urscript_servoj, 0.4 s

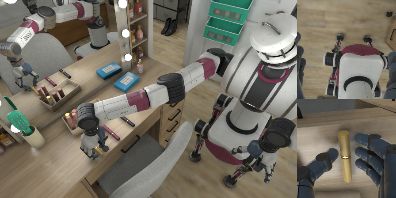R joints 133 -1 -65 37 -117 80 148, 821 -417 31, 5 -5 -100, 100 0 5, 25, tips 0 -22 145, 23 21 147, 0 21 147, -23 21 147. L joints 153 35 69 136 106 71 4, 457 112 43, 0 0 -100, 0 -100 0, 126, tips 0 76 145, 23 -74 147, 0 -74 147, -23 -74 147. Torso joints 43. Camera 964 9 778, -51 -44 -74, -66 75 0
servoj([2.3222, -0.0261, -1.1334, 0.6523, -2.0440, 1.3968, 2.5821]) # right
rq_move(205) # right
set_thumb([0.000, -0.022, 0.145]) # right
set_index([0.023, 0.021, 0.147]) # right
set_middle([0.000, 0.021, 0.147]) # right
set_ring([-0.023, 0.021, 0.147]) # right
servoj([2.6649, 0.6150, 1.2019, 2.3758, 1.8481, 1.2383, 0.0628]) # left
rq_move(0) # left
set_thumb([0.000, 0.076, 0.145]) # left
set_index([0.023, -0.074, 0.147]) # left
set_middle([0.000, -0.074, 0.147]) # left
set_ring([-0.023, -0.074, 0.147]) # left
set_torso([0.043])

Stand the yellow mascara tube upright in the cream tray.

servoj([2.3055, -0.0304, -1.1297, 0.6633, -2.0355, 1.3759, 2.5752]) # right
rq_move(255) # right
set_thumb([0.000, -0.014, 0.145]) # right
set_index([0.023, 0.011, 0.147]) # right
set_middle([0.000, 0.011, 0.147]) # right
set_ring([-0.023, 0.011, 0.147]) # right
